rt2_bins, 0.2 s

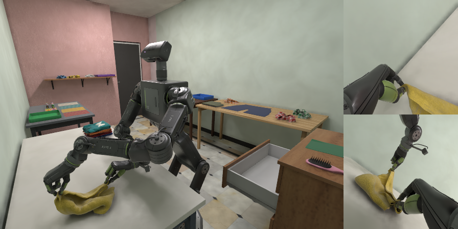R 410 64 819, 75 -3 -66, 66 -1 75, 0, tips 15 41 125, 16 55 126, 6 43 69, -9 40 61, -21 39 55. L 609 132 903, 10 0 -99, -97 23 -10, 0, tips 15 -42 122, 17 -57 124, 6 -45 63, -10 -43 56, -22 -42 51. Base. Camera 566 848 1370, -56 -78 -27, -81 59 -2

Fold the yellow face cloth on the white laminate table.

0 128 128 129 128 128 128 255 128 128 128 128 128 128 128 128 126 128 128 127 128 128 127 128 128 128 128 128 128 255 128 128 128 128 128 128 128 128 128 128 128 128 128 128 128 128 128 128
